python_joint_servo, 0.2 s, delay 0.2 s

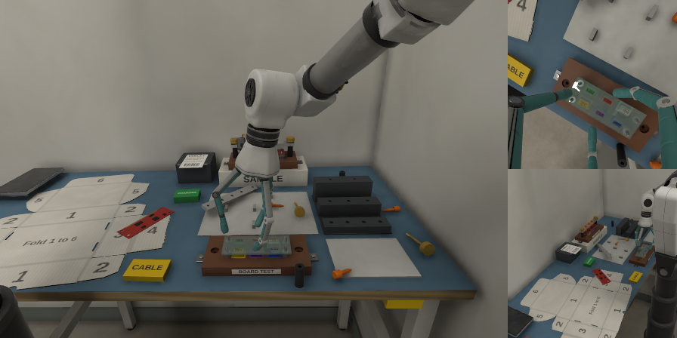R joints 64 90 -103 115 -98 52 -67, 276 -355 67, -2 18 -98, 4 -98 -18, 77, tips 0 -44 200, 39 23 199, -39 23 199. Torso joints 530. Base. Camera -218 -435 435, 91 11 -41, 10 -99 -4
arm.servo_j([1.115, 1.562, -1.792, 2.013, -1.704, 0.901, -1.175])
arm.gripper.move(0.077)
arm.move_thumb(0.000, -0.044, 0.200)
arm.move_index(0.039, 0.023, 0.199)
arm.move_middle(-0.039, 0.023, 0.199)
torso.move(0.530)
base.move(0.000, 0.000, 0.000)

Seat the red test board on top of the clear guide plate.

arm.servo_j([1.135, 1.503, -1.749, 2.100, -1.826, 0.965, -0.680])
arm.gripper.move(0.065)
arm.move_thumb(0.000, -0.041, 0.200)
arm.move_index(0.035, 0.020, 0.199)
arm.move_middle(-0.035, 0.020, 0.199)
